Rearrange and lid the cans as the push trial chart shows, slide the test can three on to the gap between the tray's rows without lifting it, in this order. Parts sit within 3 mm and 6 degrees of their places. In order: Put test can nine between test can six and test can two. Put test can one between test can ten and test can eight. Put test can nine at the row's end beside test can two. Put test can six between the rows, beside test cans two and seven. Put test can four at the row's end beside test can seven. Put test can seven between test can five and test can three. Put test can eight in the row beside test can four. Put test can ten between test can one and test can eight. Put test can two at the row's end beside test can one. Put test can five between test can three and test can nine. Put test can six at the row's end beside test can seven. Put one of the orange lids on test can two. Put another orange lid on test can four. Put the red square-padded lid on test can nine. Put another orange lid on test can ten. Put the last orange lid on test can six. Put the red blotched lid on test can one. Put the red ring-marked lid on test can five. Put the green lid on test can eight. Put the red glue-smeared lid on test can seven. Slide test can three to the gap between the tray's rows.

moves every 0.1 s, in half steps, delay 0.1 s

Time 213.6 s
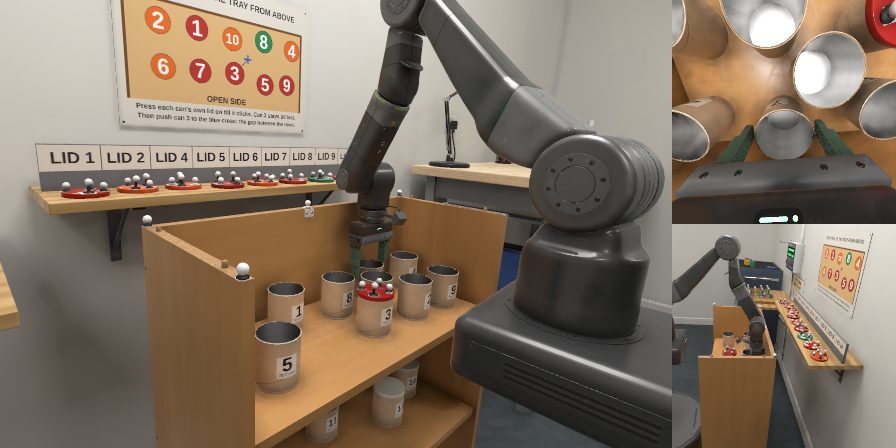C513 R524583480500600500428499431086e534441440

R501498498500498500479
hold
hold
hold
hold
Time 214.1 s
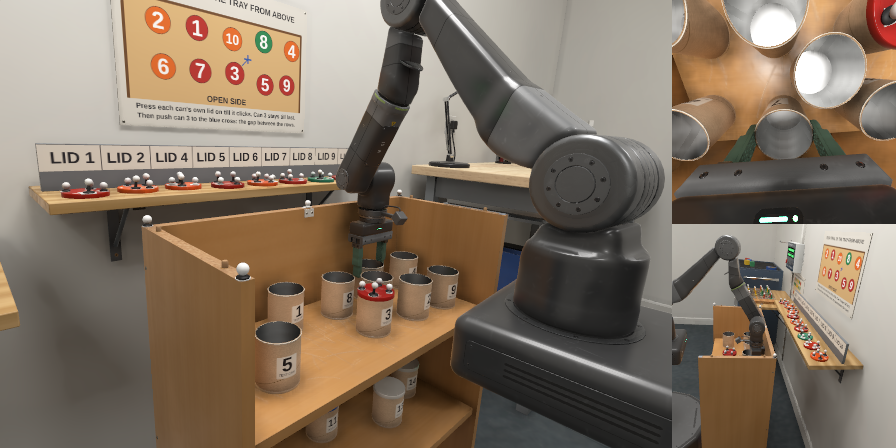C513 R524583480500600499428499430071e534441440

hold
R501496498500502500492
R501484498
R503468499
R505444499
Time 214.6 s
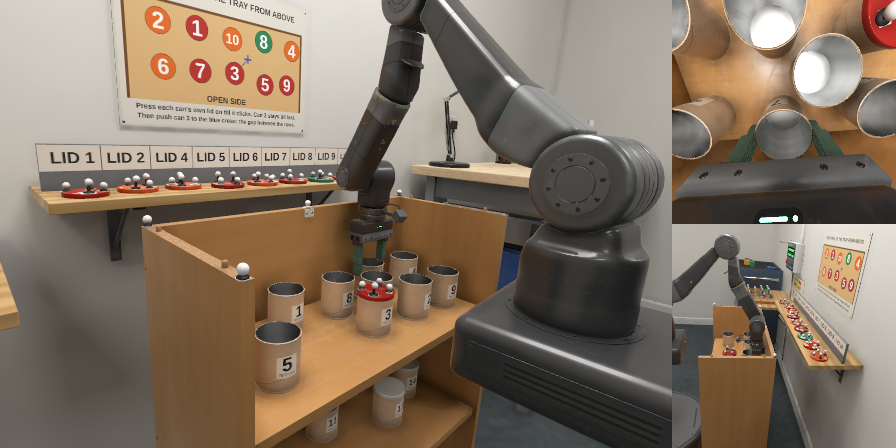C513 R524581480500600499428499431070e534440440

R510424499
R511412497
R510412494
R502424480
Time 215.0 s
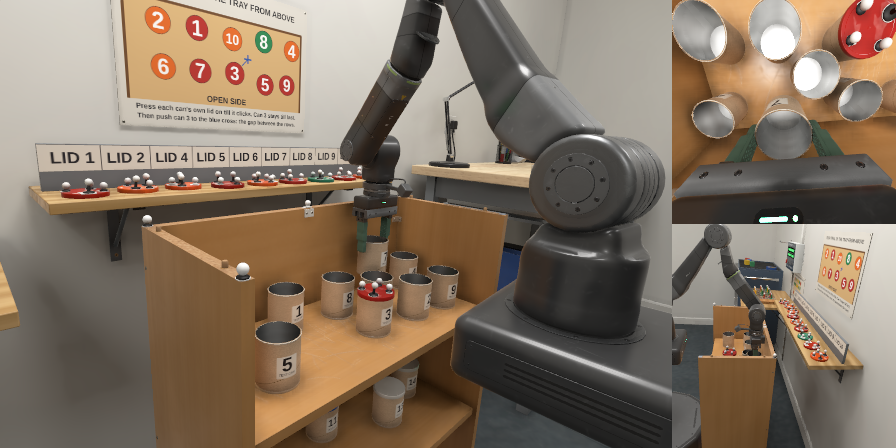C513 R526565480499600500428499431070e541430432

R491436463
R477450440
R465460420
R458472409
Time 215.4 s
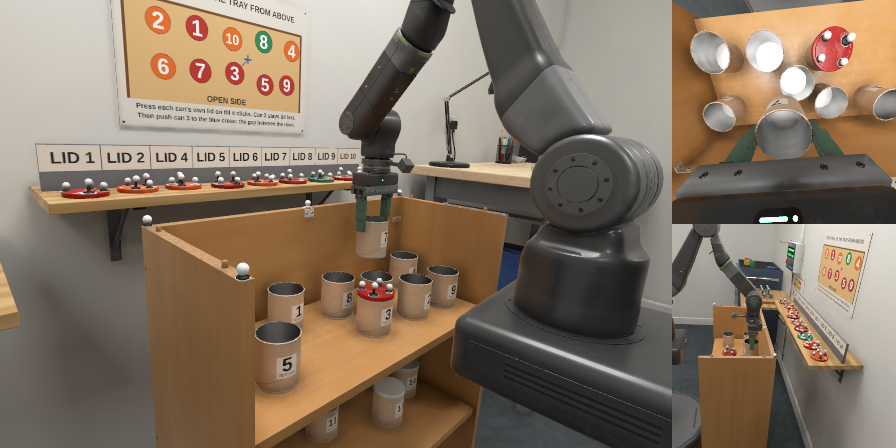C513 R523552471500600500428500431070e546421421

R455482405
R455492402
R455498402
R460504401
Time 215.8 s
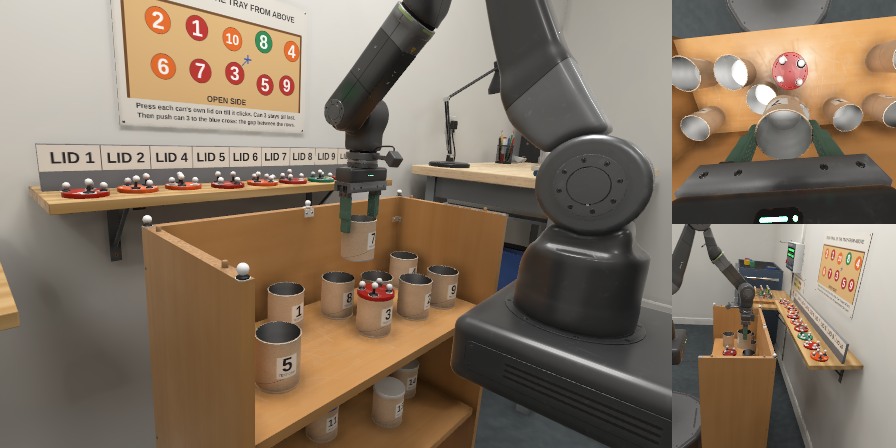C513 R513549450500600500428500431070e544416407

R463508400
R468514399
R472522401
R479526407
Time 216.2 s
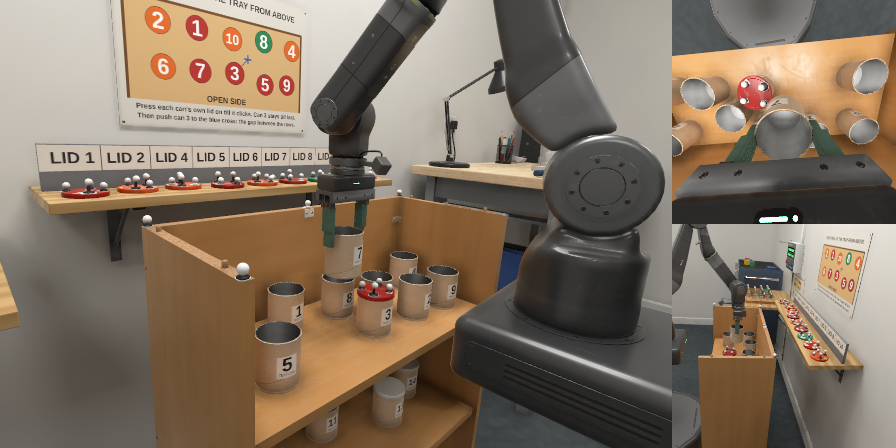C513 R506551429500600500428500431070e541414396

R487528419
R494524439
R498518460
R499508481
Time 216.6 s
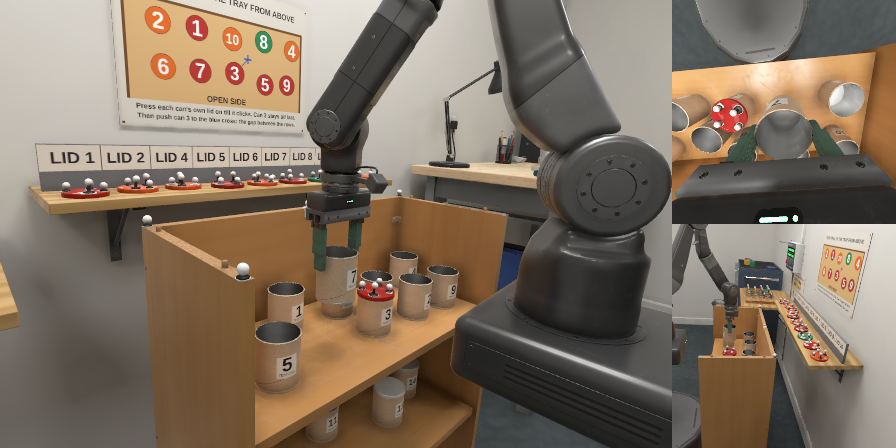C513 R503557414500600500428500431070e536415389

R501502494
hold
hold
R500520500
R497546501
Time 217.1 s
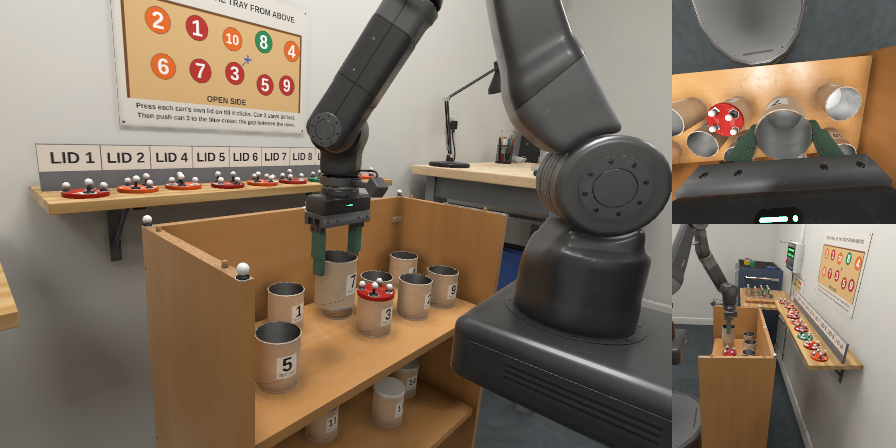C513 R503558412500600499428499431070e534416388

R497572501
R500584500
R502580501
R502568501
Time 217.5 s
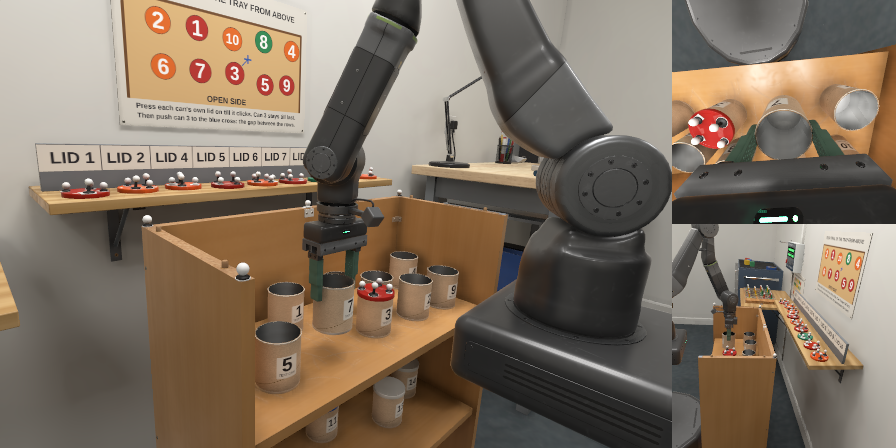C513 R502571412500600499428500431070e521425391

R503548499
R501528498502500501516
R501510498
R503502499
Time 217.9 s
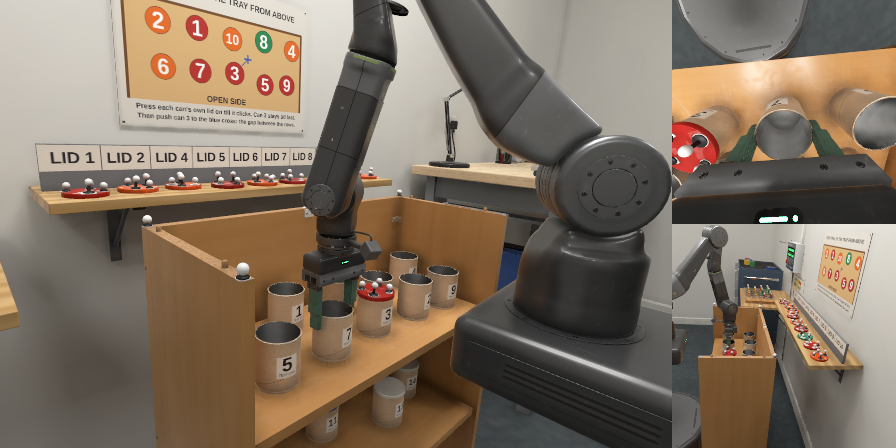C513 R502583413500600500428500431070e510434394

hold
hold
hold
hold
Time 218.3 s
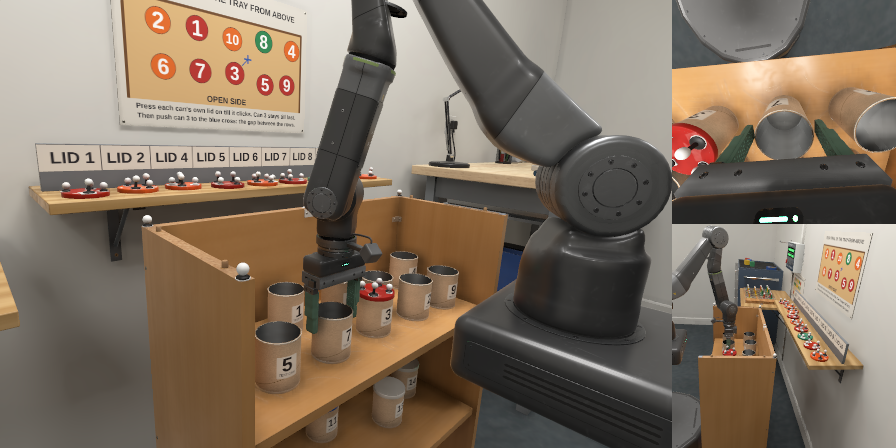C513 R502583412500600500428500431086e510434394

hold
R497486505
R492474509500498500500
R488458516502496501500
R486446524502492504500
R489442542504490505500
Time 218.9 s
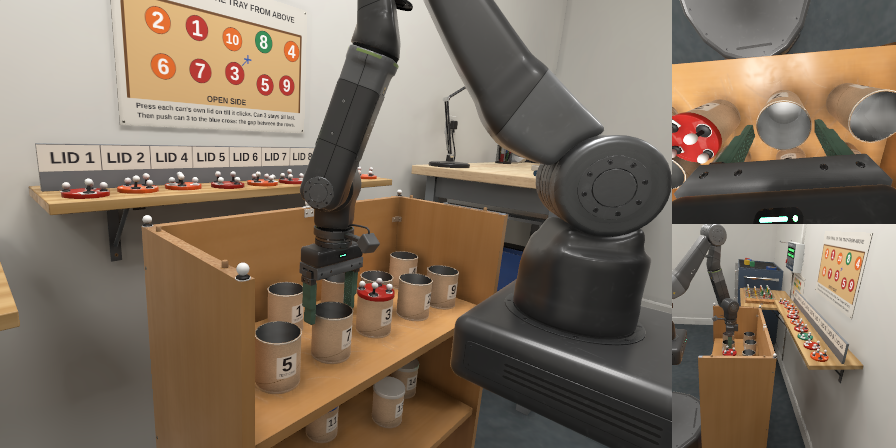C513 R501578414500600500429500430086e514430394

R496448560504490505500
R504458576504488505500
R511468589506488506500
R517484595506488506500
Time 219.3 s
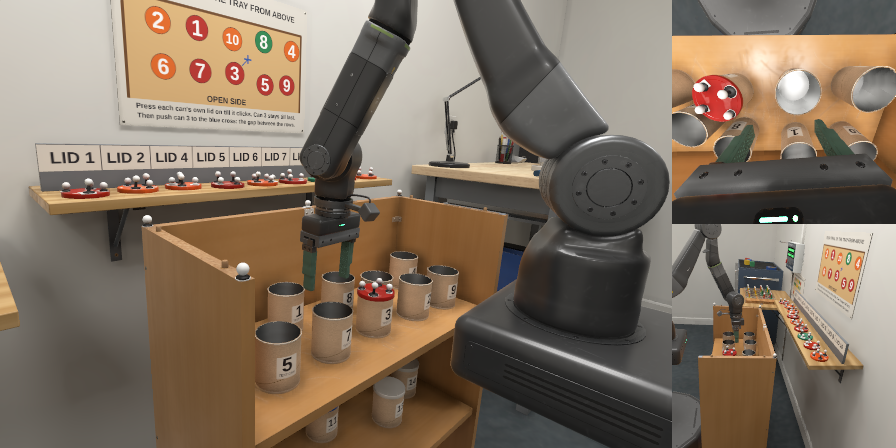C513 R499567426496600503435499424086e525423398

R519498596506488506500
R519512587
R515520573503496502500
R511520553
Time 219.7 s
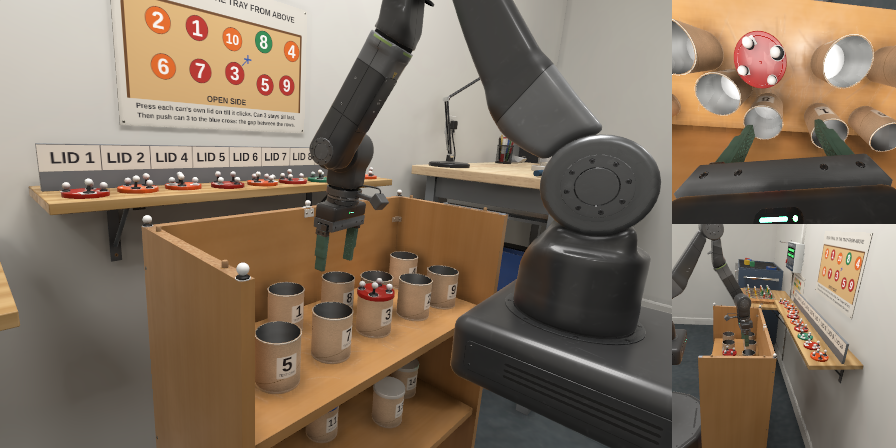C513 R503566446492600505441500420086e529424409

R509514533
R504506516
R504502505
R503500499
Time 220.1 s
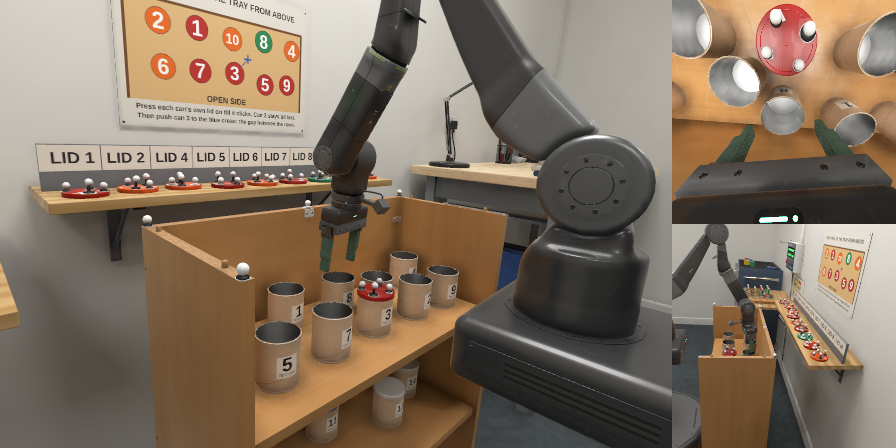C513 R504570454491599506441500419086e529428416

hold
R501502498
R501518498
R504538498
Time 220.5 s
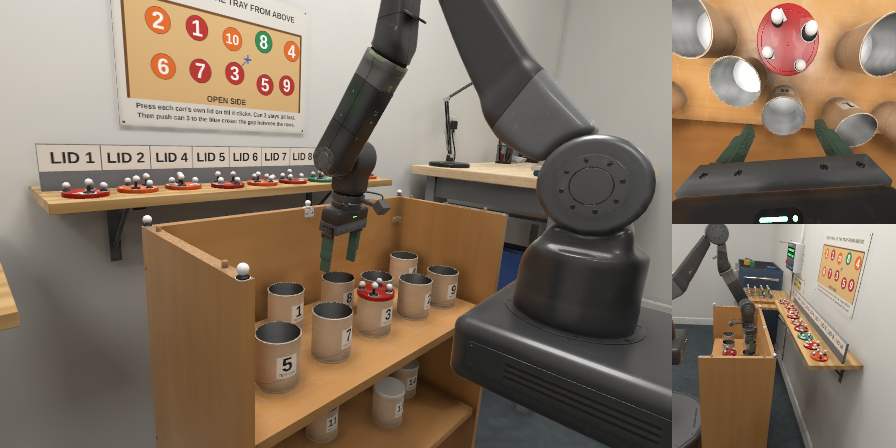C513 R504570455491599506441500419086e528428416

R504548498
R504548498
R501538498
R500524500
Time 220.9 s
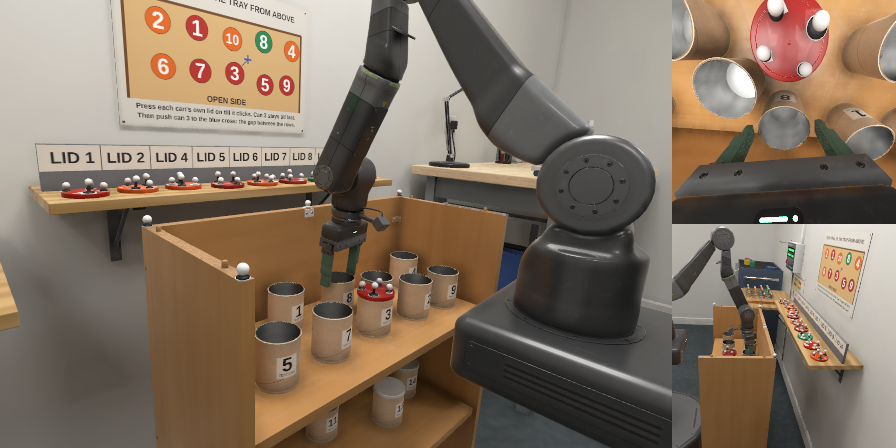C513 R505579454492599506441500419086e523434420

R500510500
hold
hold
R501498498500500500479
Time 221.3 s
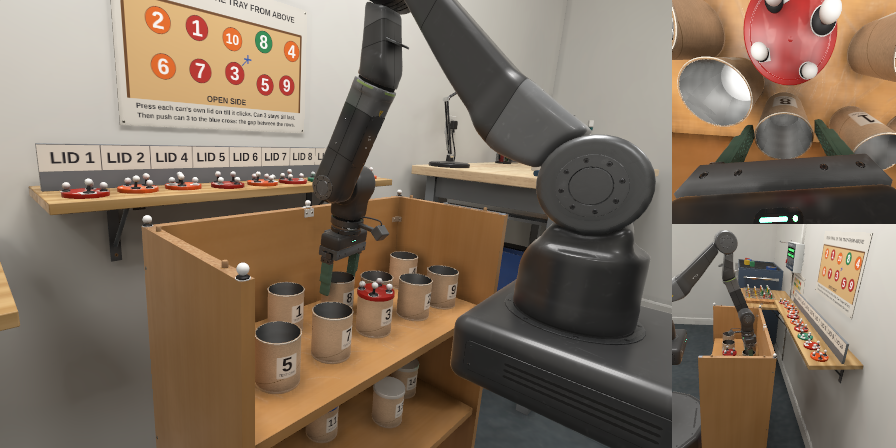C513 R505583454491599506441500419086e521437422

hold
hold
hold
hold
hold
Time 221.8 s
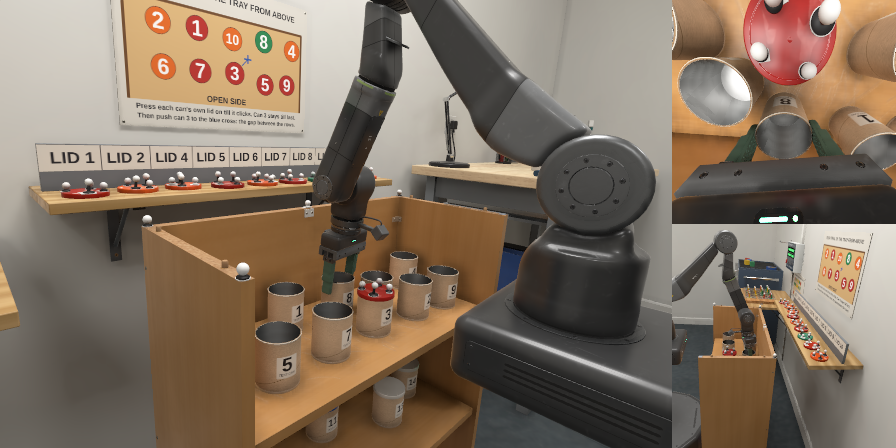C513 R505583454492599506441500419070e521437422

R502498501500500500493
R501488503500500500504
R500472504
R497450510
R495432516
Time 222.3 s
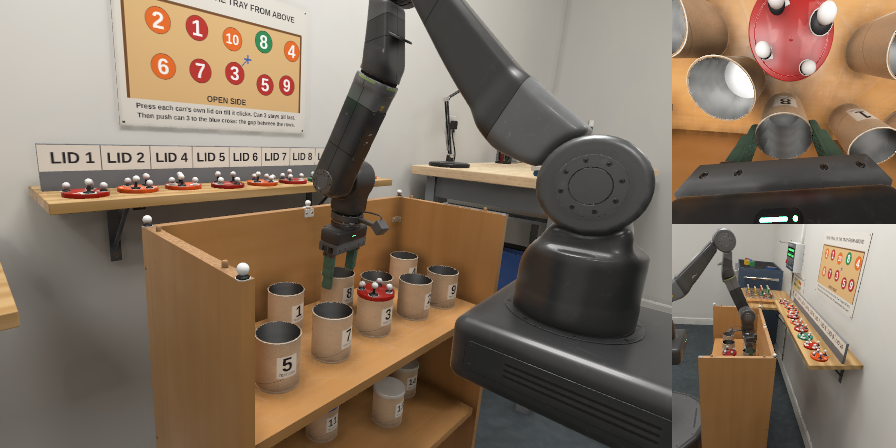C513 R505579455492599506441500419069e522435421

R499422522
R505422528
R518434536
R534450545
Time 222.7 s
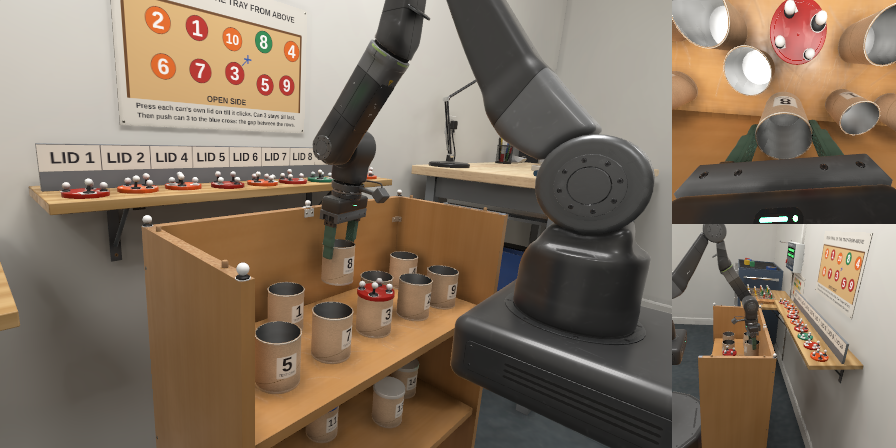C513 R505563460491599506441500419069e532426416

R550466554
R562476561
R563488559
R558498552
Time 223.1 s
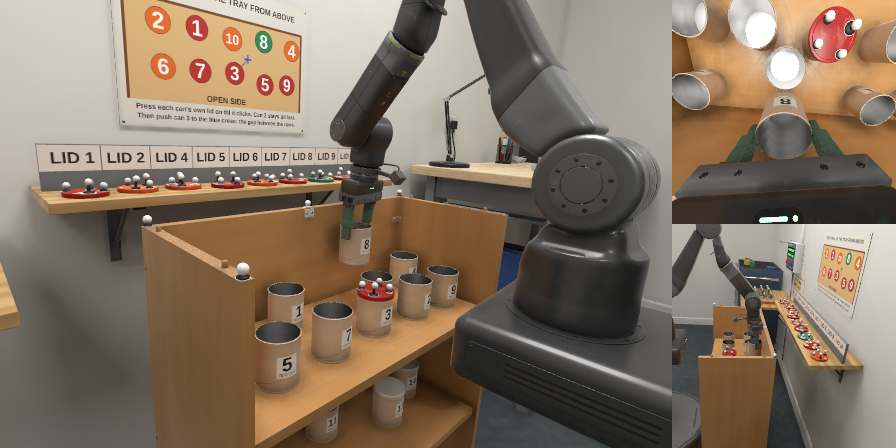C513 R516556472491599506441500419069e541422419

R543504538
R528506523
R513506510
hold
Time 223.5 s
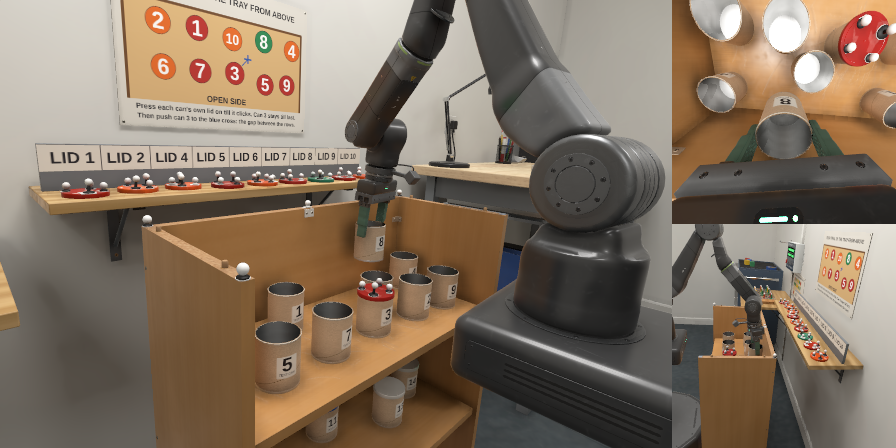C513 R524558480492599506441500419069e546423425

R501498498
hold
hold
hold
R501520498
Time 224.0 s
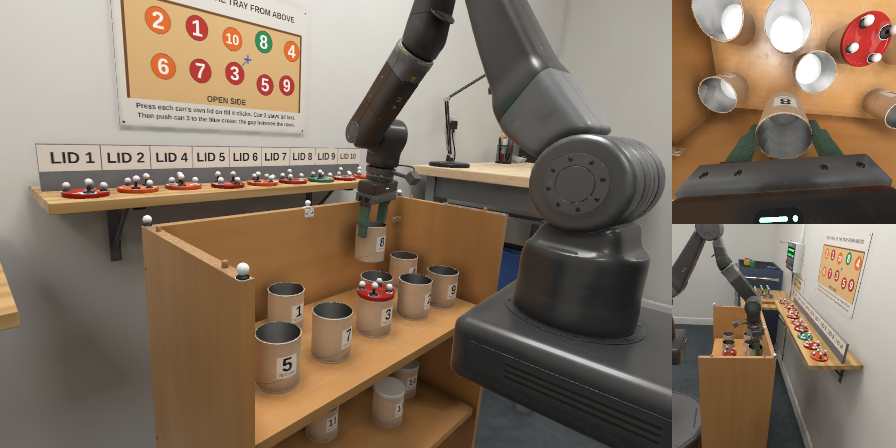C513 R524558480492599506441500419069e546424425

R501544498
R501570498
R501582498
R501582498
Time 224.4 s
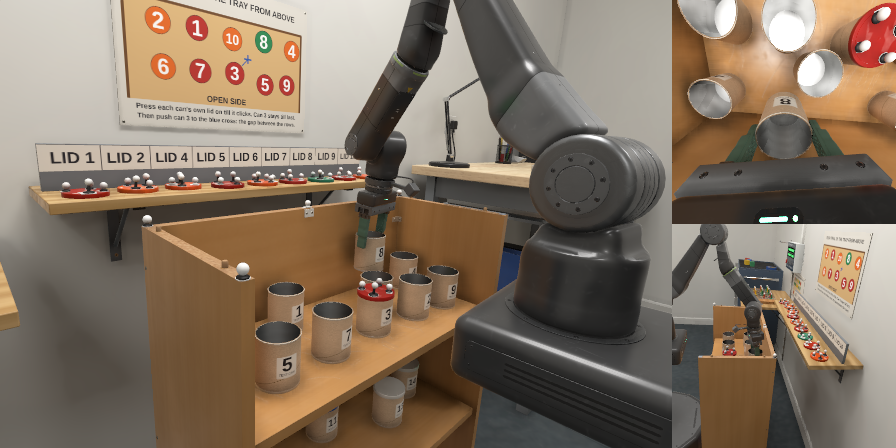C513 R524566480492599506441500419069e542428431

R501568498
R501546498
R501528498500500500517
hold
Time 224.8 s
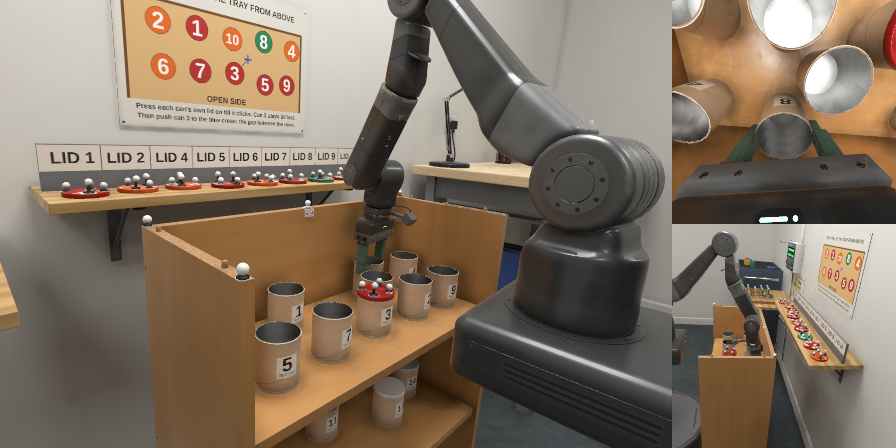C513 R524581480492599506441500419069e536438439

R501502498
hold
hold
hold
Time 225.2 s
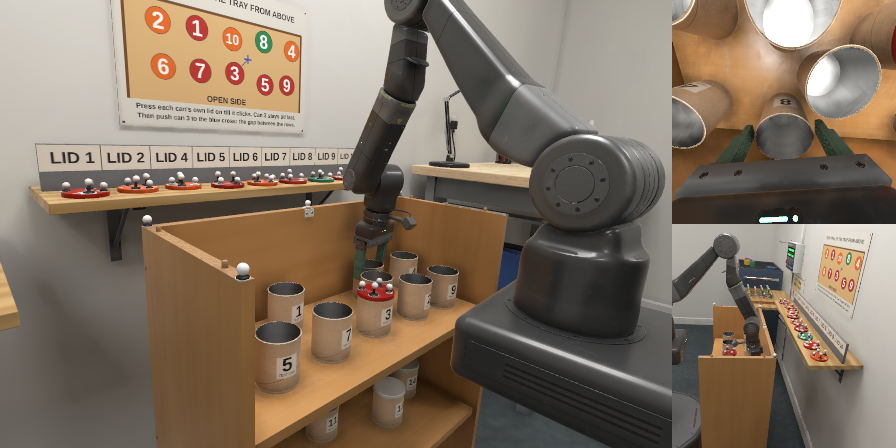C513 R524583480492599506441500419086e535440440

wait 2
R501482498
R501468498
R499458495
R493460489500502500500
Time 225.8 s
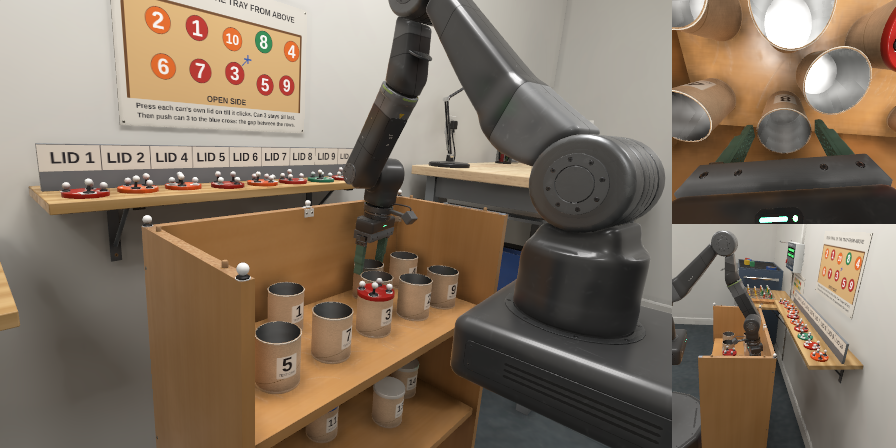C513 R524579480492599506441500419086e537437438

R476464470
R456472452
R438480435498502499500
R429486422498504499500
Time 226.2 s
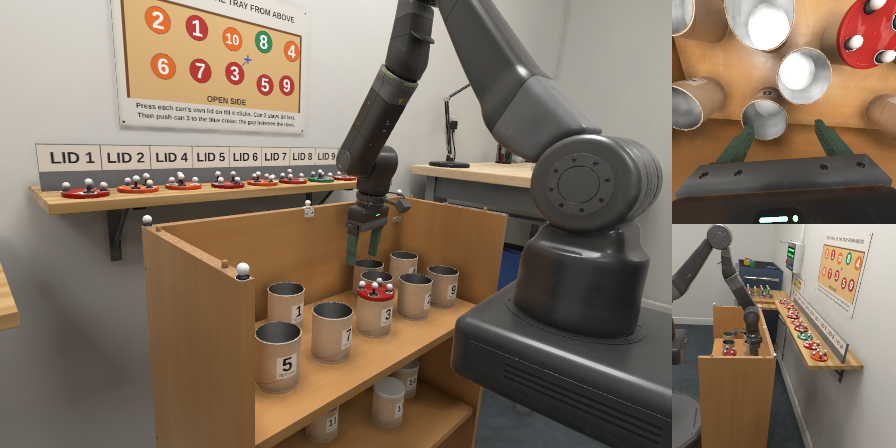C513 R517572473492599506440500420086e536431430

R425490418498504499500
R423492417498504499500
R425496418
R425498418498502499500
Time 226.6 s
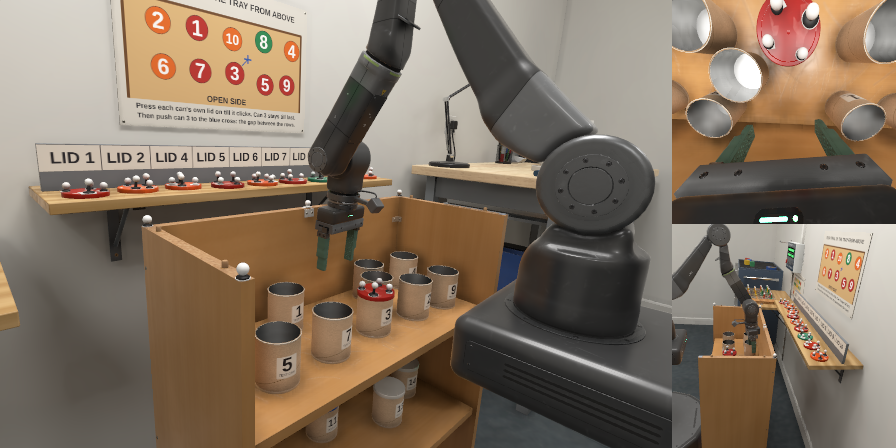C513 R501570455494600505438500422086e528429418

R424498419498504499500
R424498419498504499500
R424500419498504499500
R423500421
